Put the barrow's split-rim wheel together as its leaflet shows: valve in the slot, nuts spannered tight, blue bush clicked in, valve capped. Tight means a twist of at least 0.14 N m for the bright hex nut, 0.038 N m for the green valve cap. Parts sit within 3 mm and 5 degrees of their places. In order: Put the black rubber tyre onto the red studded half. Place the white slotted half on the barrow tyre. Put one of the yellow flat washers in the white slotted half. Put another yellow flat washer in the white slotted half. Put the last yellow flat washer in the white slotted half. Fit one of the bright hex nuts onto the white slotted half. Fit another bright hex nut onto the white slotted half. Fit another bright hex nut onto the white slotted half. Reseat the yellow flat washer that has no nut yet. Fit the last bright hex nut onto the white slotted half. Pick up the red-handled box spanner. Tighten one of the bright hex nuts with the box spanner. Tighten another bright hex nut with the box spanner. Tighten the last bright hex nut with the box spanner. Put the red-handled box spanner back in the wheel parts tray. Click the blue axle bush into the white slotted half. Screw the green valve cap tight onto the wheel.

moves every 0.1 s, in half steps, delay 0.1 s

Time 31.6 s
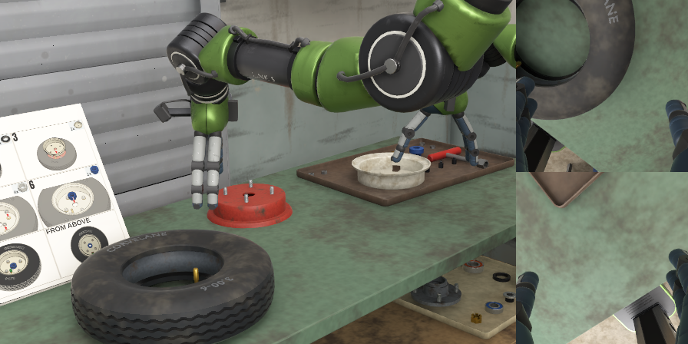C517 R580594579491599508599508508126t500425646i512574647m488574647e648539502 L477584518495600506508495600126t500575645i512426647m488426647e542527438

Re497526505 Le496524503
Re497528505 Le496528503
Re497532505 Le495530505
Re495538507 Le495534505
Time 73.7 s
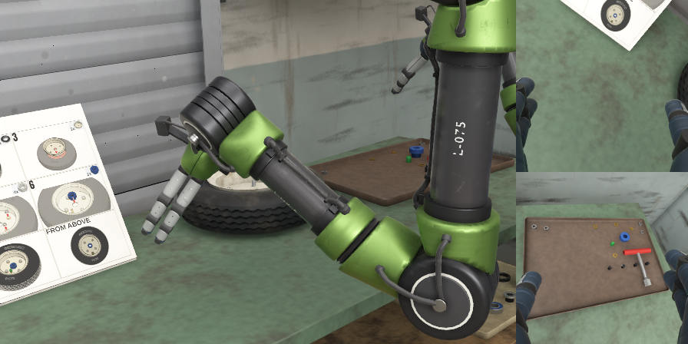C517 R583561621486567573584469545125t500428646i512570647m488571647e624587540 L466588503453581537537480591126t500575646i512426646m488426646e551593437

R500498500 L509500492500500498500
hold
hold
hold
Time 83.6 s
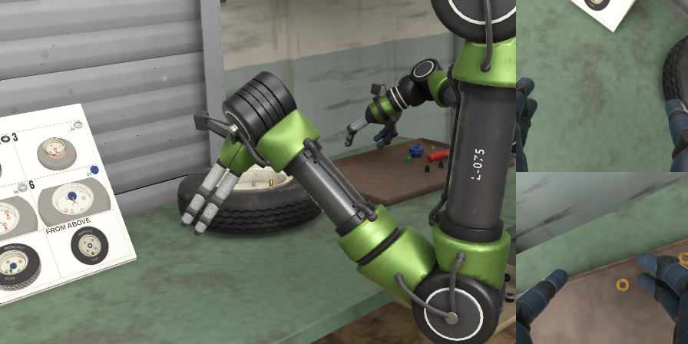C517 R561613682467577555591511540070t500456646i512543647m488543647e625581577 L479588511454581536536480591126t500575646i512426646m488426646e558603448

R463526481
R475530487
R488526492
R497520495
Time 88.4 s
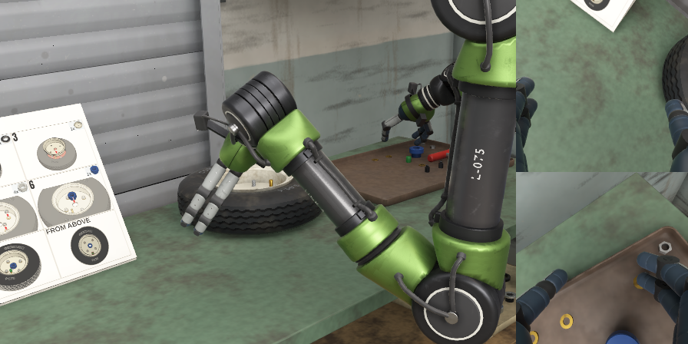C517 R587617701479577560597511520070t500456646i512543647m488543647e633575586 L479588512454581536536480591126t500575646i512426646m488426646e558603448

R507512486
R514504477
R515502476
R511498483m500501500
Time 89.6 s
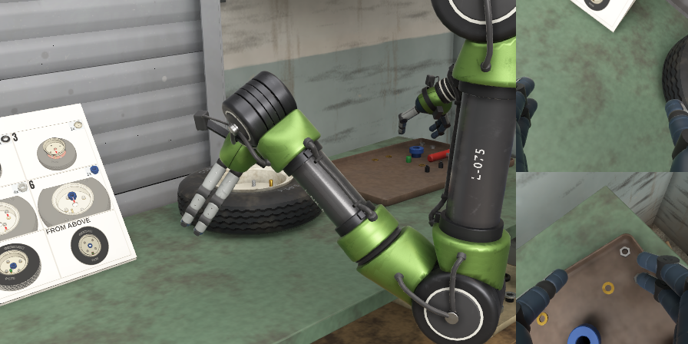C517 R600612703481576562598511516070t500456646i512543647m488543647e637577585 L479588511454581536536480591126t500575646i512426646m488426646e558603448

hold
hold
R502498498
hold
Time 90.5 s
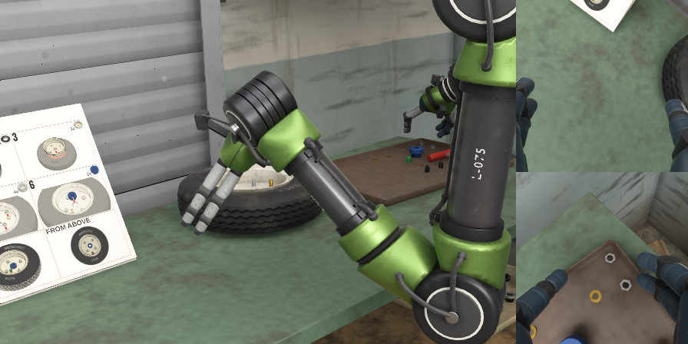C517 R602613705487577563599511506070t500456646i512543647m488543647e637576585 L479588512454581536536480591126t500575646i512426646m488426646e558603448

R486524501502524500500
R493520497
R487512497
R473506497
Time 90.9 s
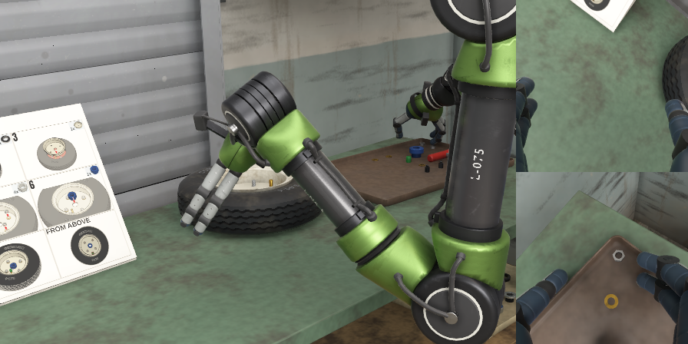C517 R599617706498577564599511489070t500456646i512543647m488543647e633577584 L479588512454581536536480591126t500575646i512426646m488426646e558603448

R463502498
R456500497
R456500497m500499500
R456500497
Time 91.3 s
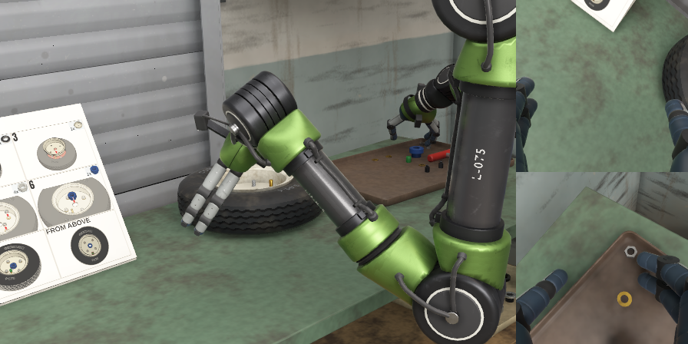C517 R594618706499577564599511489070t500456646i512543647m488544646e631577584 L479588511454581536536480591126t500575646i512426646m488426646e558603448

R456500497m500498500
R458500494
R460500486
R465500477m500498501
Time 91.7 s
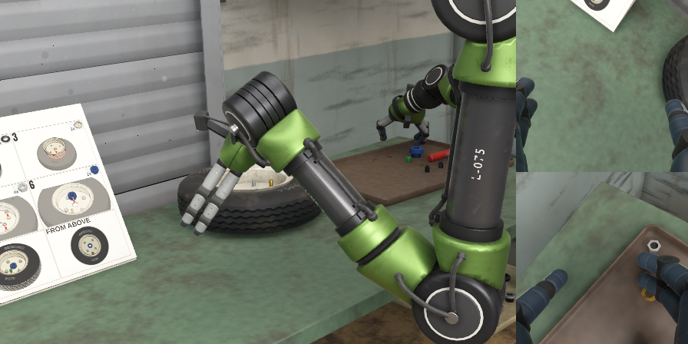C517 R587618706499577564599511489070t500456646i512543647m488544646e628575585 L479588511454581536536480591126t500575646i512426646m488426646e558603448

R469500470
R471500467
R471500467m500498500
R473502467
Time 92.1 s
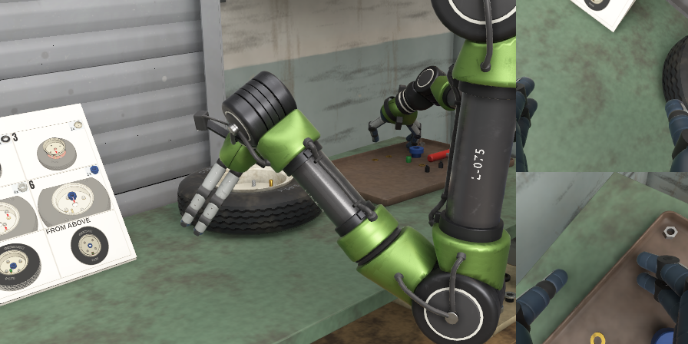C517 R581617702499576564599511489070t500456646i512543647m488543647e626577582 L479588511454581536536480591126t500575646i512426646m488426646e558603448

R473500467
R472500465
R478500462
R483500459m500501500
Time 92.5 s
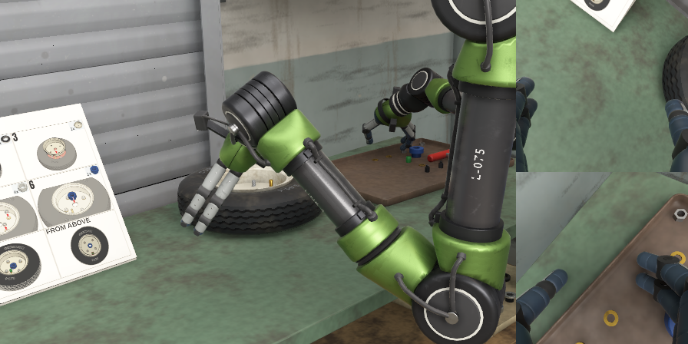C517 R577618698499576564599511489069t500456646i512543647m488542647e624580578 L479588511454581536536480591126t500575646i512426646m488426646e558603448

R487500456
R488500453
R488500453
R488500453
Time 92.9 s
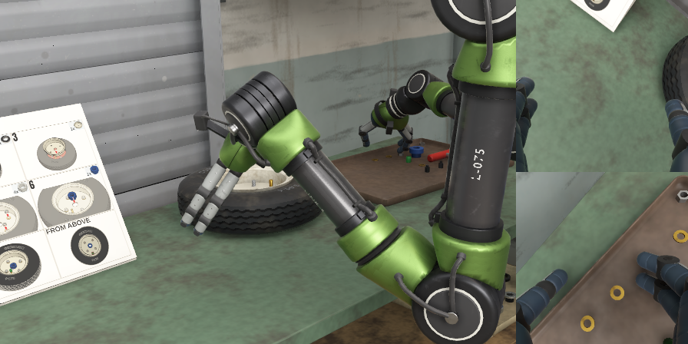C517 R574618691499576564599511489069t500456646i512543647m488542647e624584573 L479588511454581536536480591126t500575646i512426646m488426646e558603448

R488502453m500501500
R489502455
R489502455
R489500455m500501500
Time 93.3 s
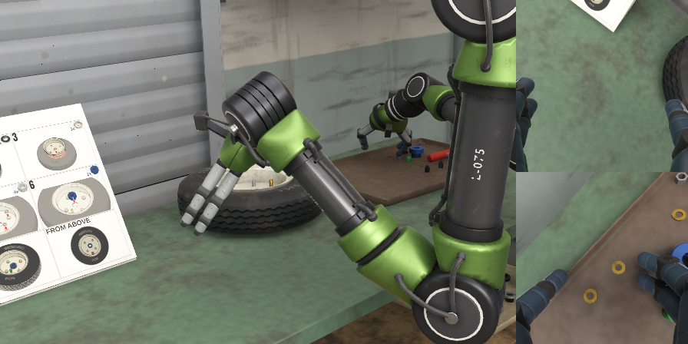C517 R572618684499576565599511489069t500456646i512543647m488542646e625588567 L479588511454581536536480591126t500575646i512426646m488426646e558603448

R488500453
R488500453
R489502455
R489502455
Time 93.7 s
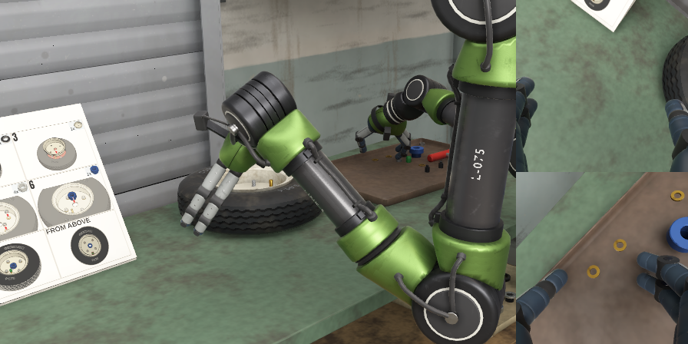C517 R570618677499576564599511489070t500456646i512543647m488543646e625591562 L479588511454581536536480591126t500575646i512426646m488426646e558603448

R489502455m500501501
R489500457
R493500467
R496496480
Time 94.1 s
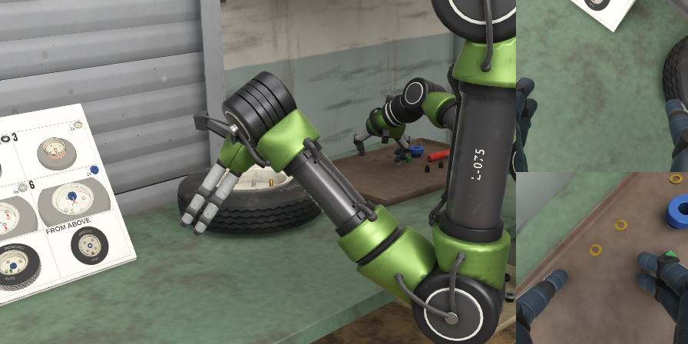C517 R568618671499576565599511489070t500456646i512543647m488543647e626593557 L479588511454581536536480591126t500575646i512426646m488426646e558603448

R500486492
R505472503500502500500
R517454521500506500500
R531446542500510500500m500499499
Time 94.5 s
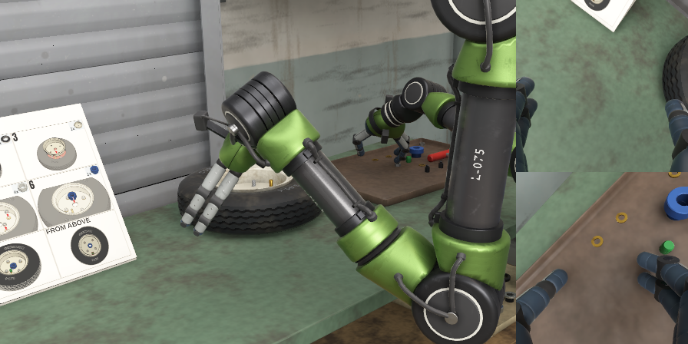C517 R568616668499577564599511489070t500456646i512543647m488544647e626594556 L479588511454581536536480591126t500575646i512426646m488426646e558603448

R552448575500514502500
R573460605500516500500
R588476629500518500500
R596492639500520500500
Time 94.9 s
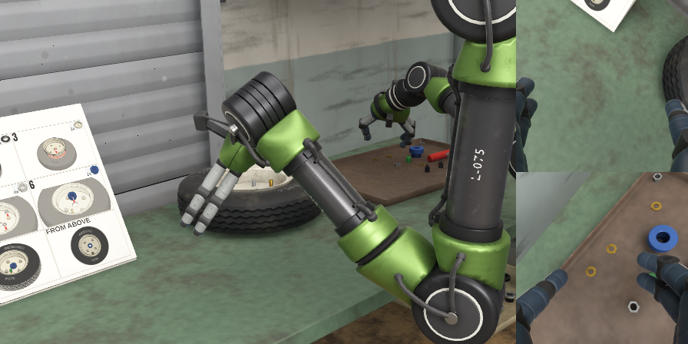C517 R574609678503577564598511483070t500456646i512543647m488543646e625590563 L479588511454581536536480591126t500575646i512426646m488426646e558603448

R599506641500520500500
R598514639500520500500
R590516626502518500500
R578516608502516500500
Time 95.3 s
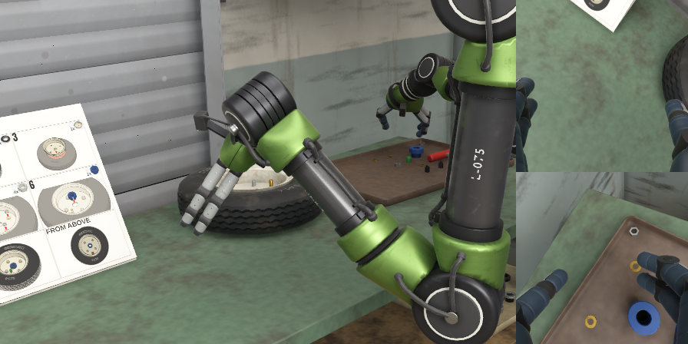C517 R590609701510577563595511472070t500456646i512543647m488543646e627580579 L479588512454581536536480591126t500575646i512426646m488426646e558603448

R554510571
R530504535502506500500
R510500510
hold
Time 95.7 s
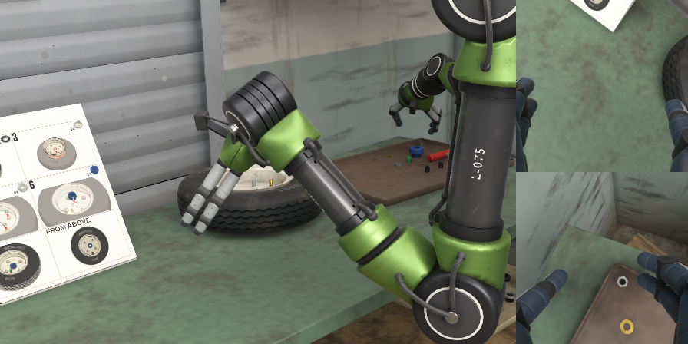C517 R600611715514577562593511465070t500456646i512543647m488543646e628570590 L479588512454581536536480591126t500575646i512426646m488426646e558603448

hold
hold
R480506504
R464514512
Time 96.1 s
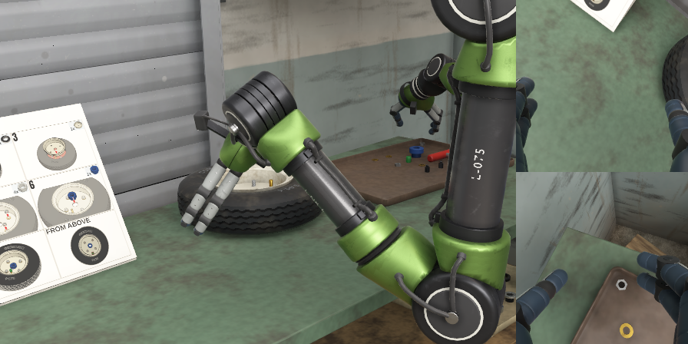C517 R600611716515576563593511465070t500456646i512543647m488543646e628569590 L479588511454581536536480591126t500575646i512426646m488426646e558603448

R462524512
R473528508
R486526501
R493520495
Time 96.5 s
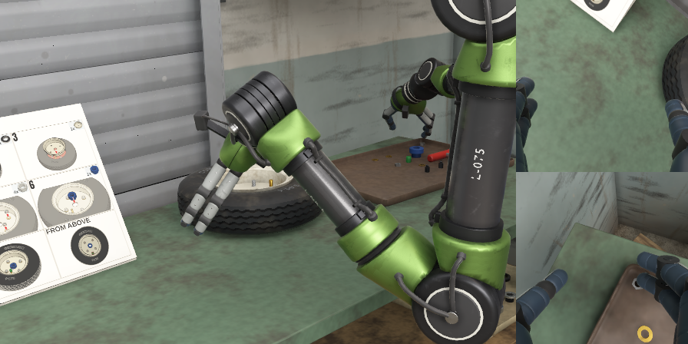C517 R595615718515576563593511465070t500456646i512543647m488543646e626565593 L479588512454581536536480591126t500575646i512426646m488426646e558603448

R487512486
R479506478
R469500470
R466500466
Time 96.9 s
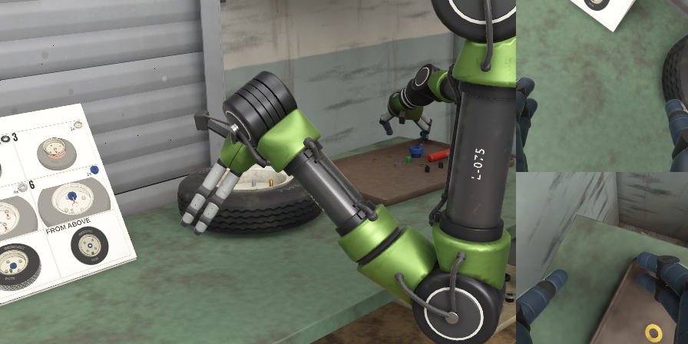C517 R593617717515576563593511465070t500456646i512543647m488543646e625565593 L479588512454581536536480591126t500575646i512426646m488426646e558603448

R464500465500500502500
R464500467
R464500467m500500501
R464500467
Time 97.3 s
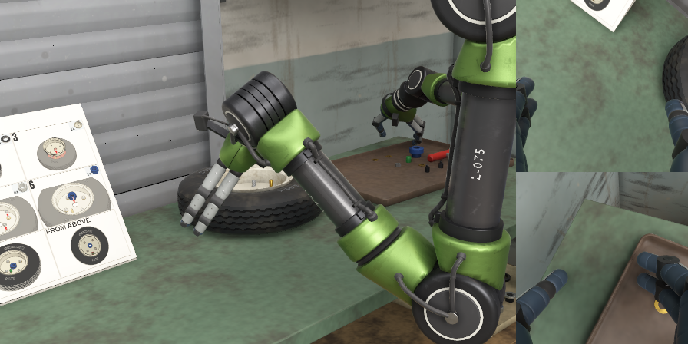C517 R587618712514576563593511465070t500456646i512543647m488543646e623570588 L479588511454581536536480591126t500575646i512426646m488426646e558603448

R462500465
R464500465
R462502465m500499500
R466502464
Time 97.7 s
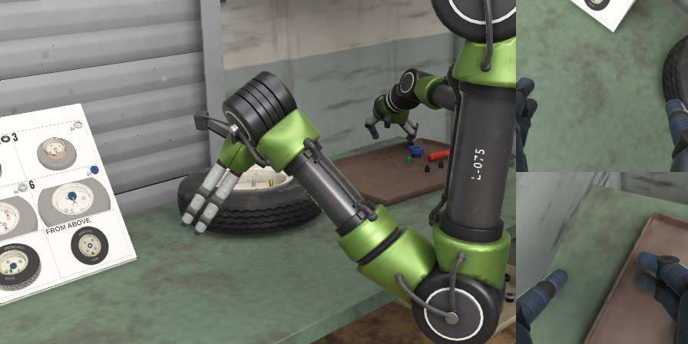C517 R582617707514576563593511465070t500456646i512543647m488544647e621573585 L479588511454581536536480591126t500575646i512426646m488426646e558603448

R473502461
R480500455
R488500451
R491500449
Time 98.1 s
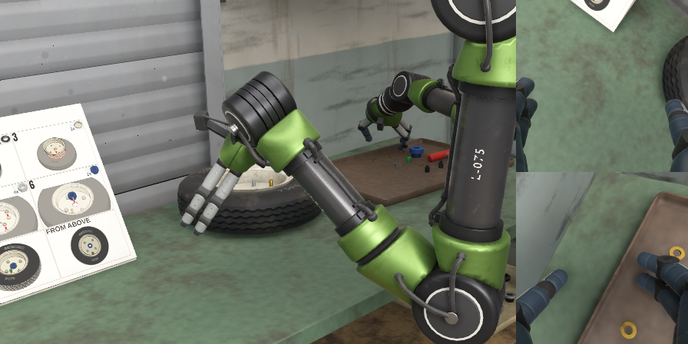C517 R577617701514576563593511465070t500456646i512543647m488543647e619577580 L479588511454581536536480591126t500575646i512426646m488426646e558603448

R493502448
R493502448
R493502448
R493502448
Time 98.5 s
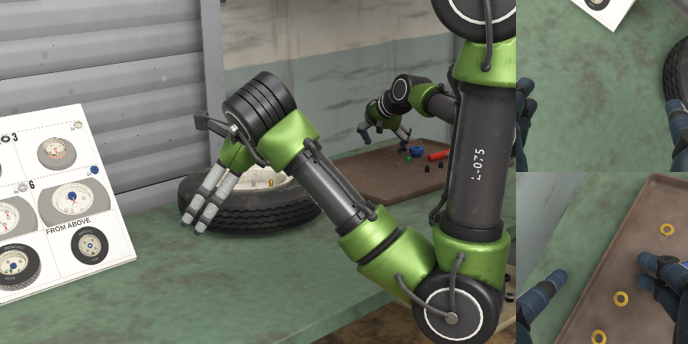C517 R575617693514576563593511465069t500456646i512543647m488542647e620582574 L479588511454581536536480591126t500575646i512426646m488426646e558603448

R493502448m500501500
R491502449
R491502449
R493502448m500502500
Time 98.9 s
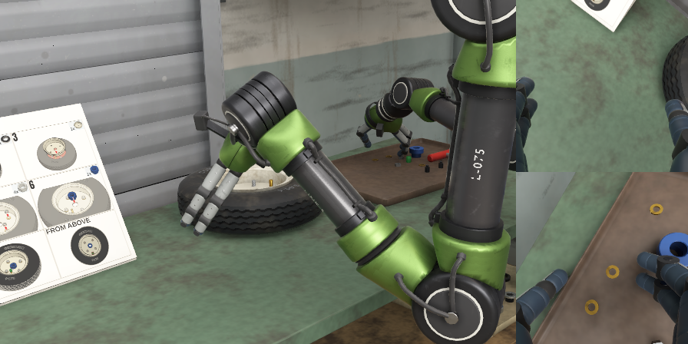C517 R574617686514576563593511465069t500456646i512543647m488542647e621587567 L479588511454581536536480591126t500575646i512426646m488426646e558603448

R493502448
R493502448
R498502453m500502500
R503502456
